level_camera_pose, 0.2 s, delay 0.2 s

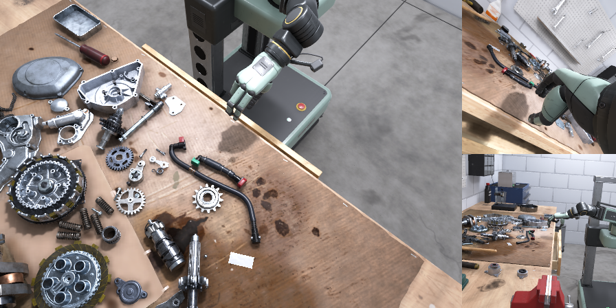R 46 665 480, -35 92 -18, -64 -37 -68, 49, tips 15 15 125, 24 79 125, 6 79 126, -10 41 66. Camera 1535, 2 88 47, 100 -3 0
R512666370465592482436463432049t500500500i500500500m500500500r500500500

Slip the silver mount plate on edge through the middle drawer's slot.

R487666379483598491433482428056t500496500i500503500m500503500
